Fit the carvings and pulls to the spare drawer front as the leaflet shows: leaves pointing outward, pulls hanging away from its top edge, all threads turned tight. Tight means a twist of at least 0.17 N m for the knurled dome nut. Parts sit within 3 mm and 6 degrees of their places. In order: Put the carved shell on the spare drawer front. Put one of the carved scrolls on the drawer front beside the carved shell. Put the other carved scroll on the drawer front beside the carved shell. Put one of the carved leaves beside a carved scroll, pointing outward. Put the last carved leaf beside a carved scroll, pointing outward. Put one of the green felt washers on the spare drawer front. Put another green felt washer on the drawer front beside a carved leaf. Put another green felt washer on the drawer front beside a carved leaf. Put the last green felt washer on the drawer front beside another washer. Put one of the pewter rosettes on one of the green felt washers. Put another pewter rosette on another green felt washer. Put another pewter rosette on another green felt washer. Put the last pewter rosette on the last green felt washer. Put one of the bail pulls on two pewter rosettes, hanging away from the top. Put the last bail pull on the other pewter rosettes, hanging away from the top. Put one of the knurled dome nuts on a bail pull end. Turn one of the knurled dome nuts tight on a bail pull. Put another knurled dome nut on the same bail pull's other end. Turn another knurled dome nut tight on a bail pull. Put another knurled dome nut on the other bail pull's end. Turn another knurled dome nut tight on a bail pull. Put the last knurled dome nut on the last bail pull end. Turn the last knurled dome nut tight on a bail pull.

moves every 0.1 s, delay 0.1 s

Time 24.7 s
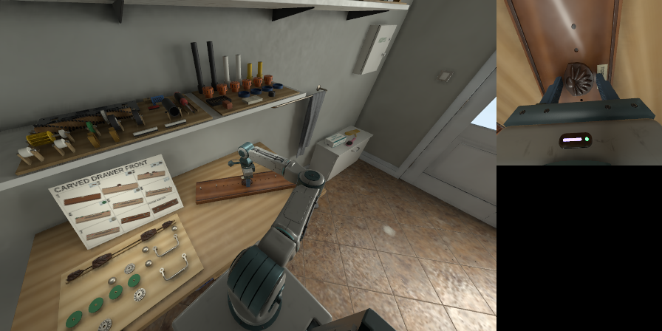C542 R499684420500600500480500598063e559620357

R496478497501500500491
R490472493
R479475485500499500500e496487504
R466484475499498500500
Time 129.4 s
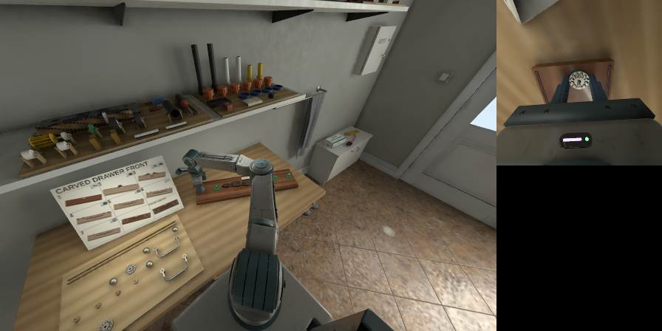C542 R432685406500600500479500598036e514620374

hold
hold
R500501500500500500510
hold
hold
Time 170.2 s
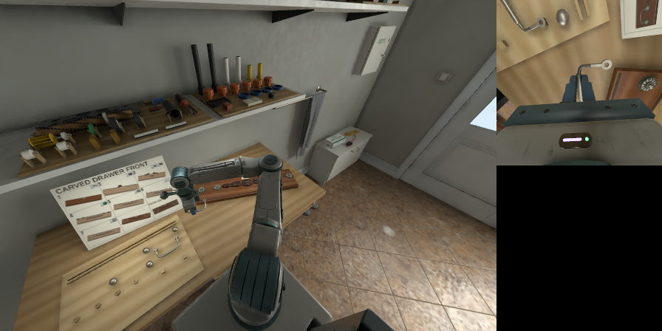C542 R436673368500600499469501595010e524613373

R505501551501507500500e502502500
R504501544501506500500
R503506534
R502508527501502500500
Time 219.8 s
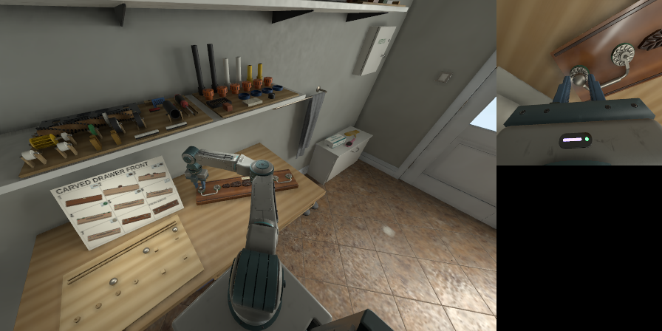C542 R433681406500600499600500502032e514621374

R500500500500445501500
R500500500500445500500e499501500
R500499500500445500500
R500501500500445500500e499500500
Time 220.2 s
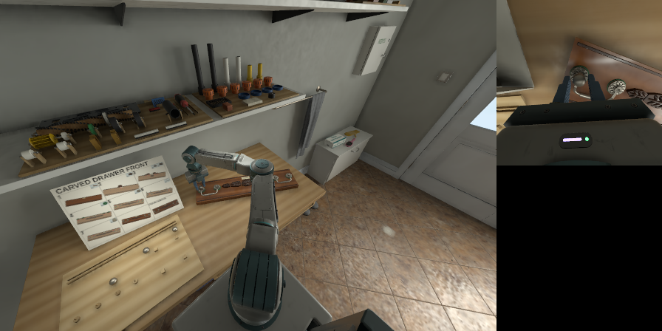C542 R432680406500600500574500567032e514620374

R500500500500445501500
R500500500500445501500e501498500
R500500500500445501500e500501500
R500500500500445500500
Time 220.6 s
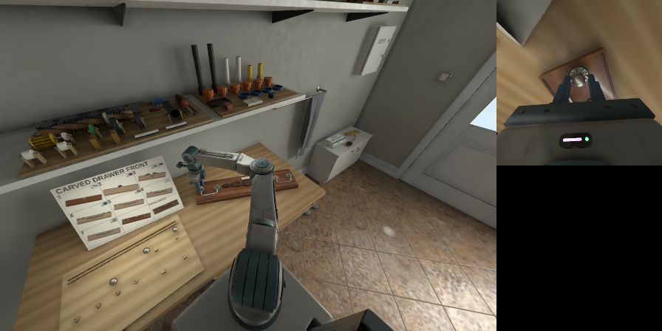C542 R433681406500600499492501600032e514620374

R500499500501455500500e500499500
R500500500501476500500
hold
hold
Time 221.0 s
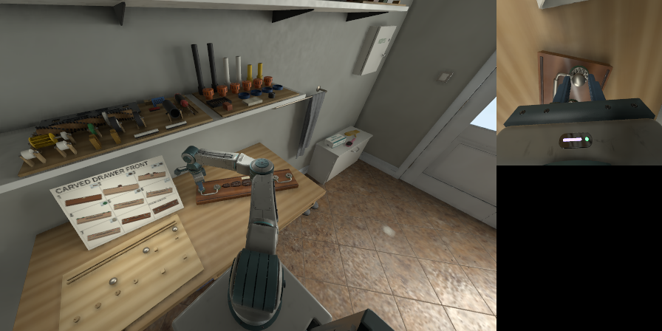C542 R433680406500600500452500588032e514619374

R500500499500500500478
hold
R500500500
hold
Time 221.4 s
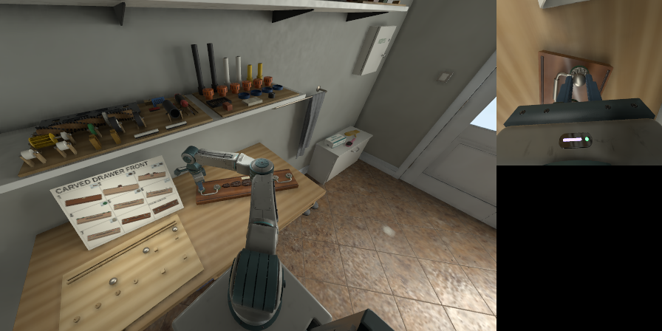C542 R433680406500600500452500588024e514619374

R500500501500503500500
R500500501500521500500
R500500501500542500500e500501500
R500500500500553500500
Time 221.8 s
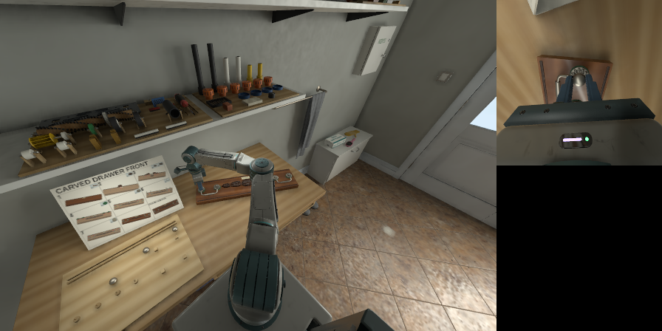C542 R433680406500600500480500598024e514619374

R500500500500556500500e500503500
R500500500500556500500
R500500500500556500500e500503500
R500500500500555499500
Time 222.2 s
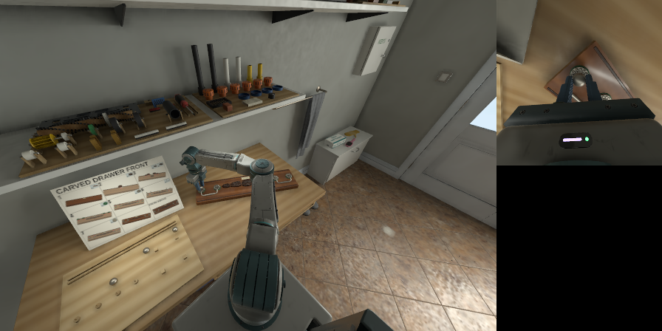C542 R433681406500600500559500581024e514620374

R500500500500555499500e499502500
R500499500500556499500
R500499500500556500500e500504500
R500499500500555500500
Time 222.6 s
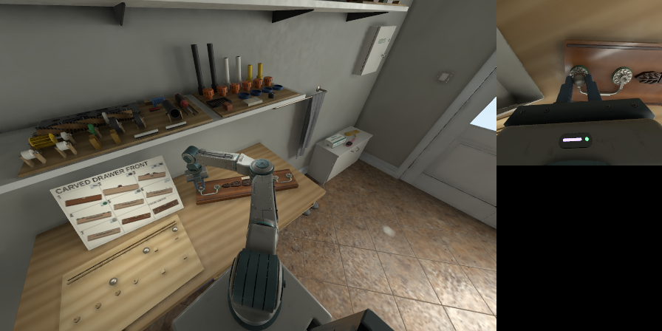C542 R433680406500600500599500512024e514621374

R500499500500555499500e499502500
R500499500500556499500
R500499500500557499500e498504500
R499500500500557500500
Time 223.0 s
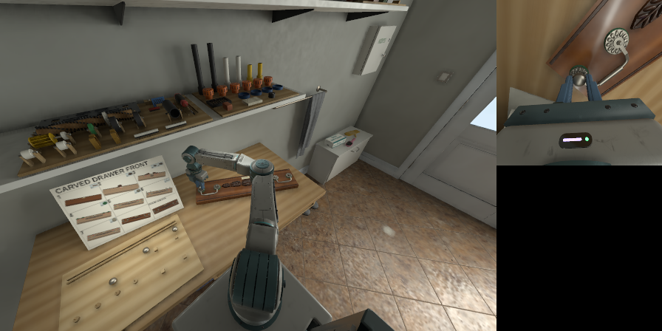C542 R433680406500600500577499436024e514621374

R499500500500554500500e499504500
R500500501500535500500
R500500500500515500500
hold
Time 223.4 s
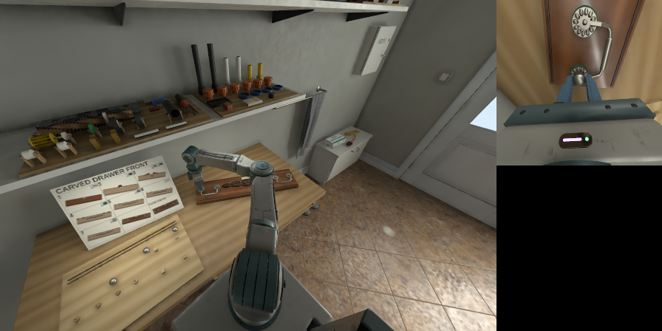C542 R433680406500600499536499407023e514622374

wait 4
R500501500
hold
hold
R500501500500500500510
R500501500500500500509
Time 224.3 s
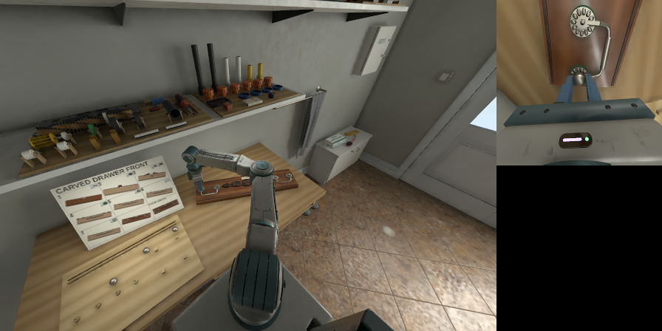C542 R432680406500600499535499406029e514622374

hold
hold
R500500500500494500500
R500500500500480500500
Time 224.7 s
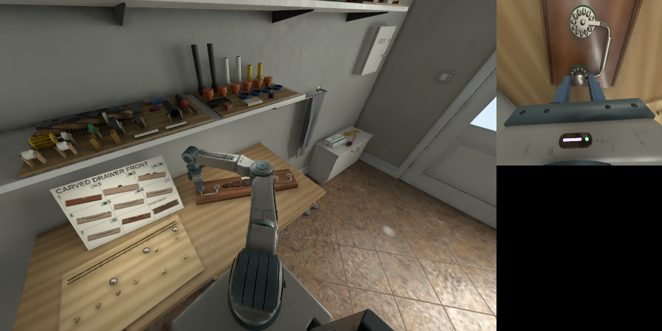C542 R433681406500600499538499407032e514622374

R500499500500469501500e501499500
R500499500500465501500
R500500501500472500500e499500500
R500500501501485500500
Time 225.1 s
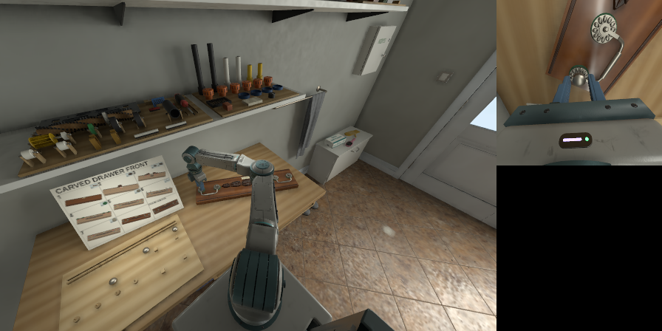C542 R433680406500600499574500433032e514621374

hold
R500500500500500500500
R500499500500501500478
hold
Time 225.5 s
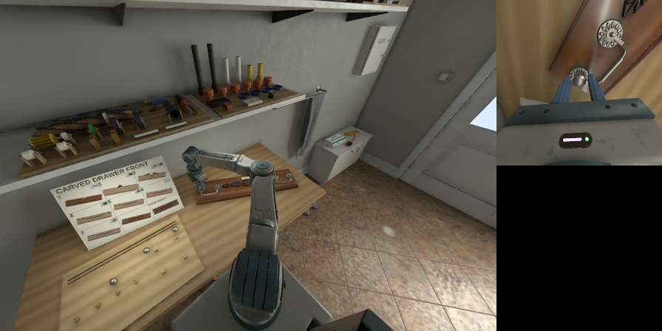C542 R433681406500600500577500436025e514622374

R500500500500500500500
hold
R500500500500502500500
R500500500500520500500e500502500
R500500500500541500500
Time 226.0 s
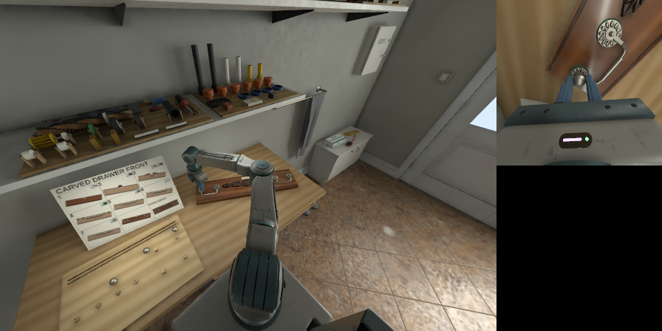C542 R433681406500600500569500428024e514622374

R500500500500551500500e500502500
R500500500500551500500e499505500
R500500500500535500500
hold
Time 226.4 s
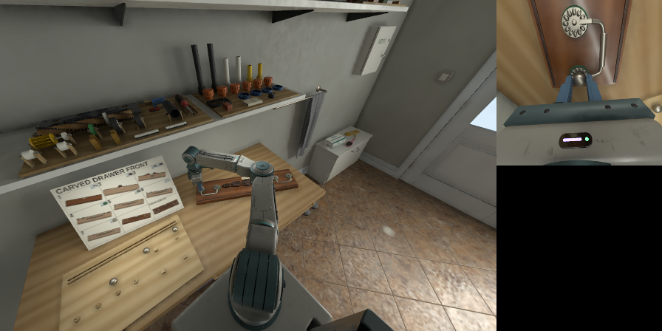C542 R433681406500600500512500401024e514623374

hold
hold
R500500500500501500510
R500500500500501500508
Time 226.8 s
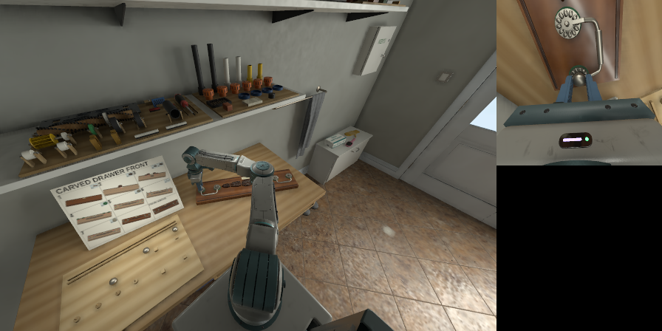C542 R433681406500600500509500400034e514623374

hold
hold
R500496500
R500489500
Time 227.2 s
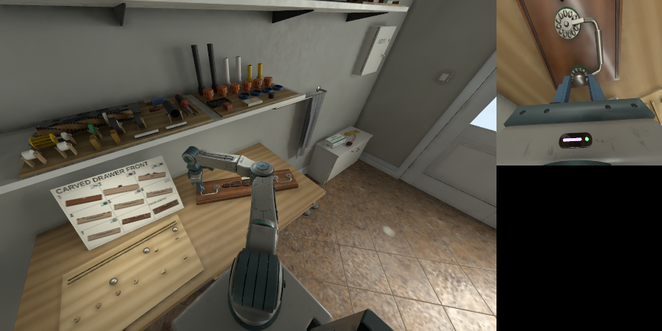C542 R433680406500600500509500400032e514622374

R498482495500498500505
R495478485500495500500e498490501
R493480478500487500500e500494500
R493488477500477500500e500496500
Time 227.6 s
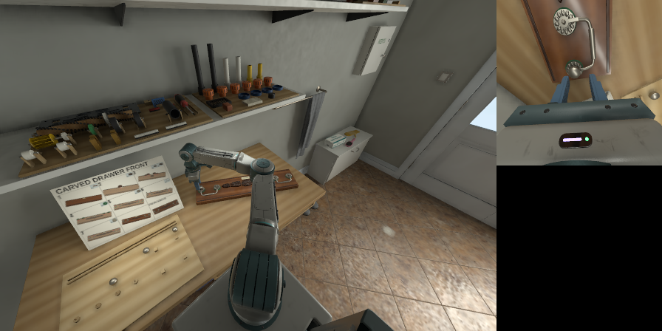C542 R431673401500600500518500402037e514619374

R493496479500470500500e499498500
R493500481499467500500e497499501
R494499483499466500500
R495500484500467500500
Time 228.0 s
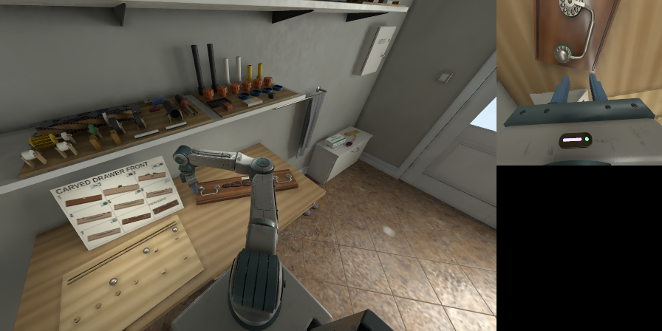C542 R428670393500600500561500421037e513616374

R495499484500467500500
R495500484500467500500
R495500484500467500500
R495500484500467500500
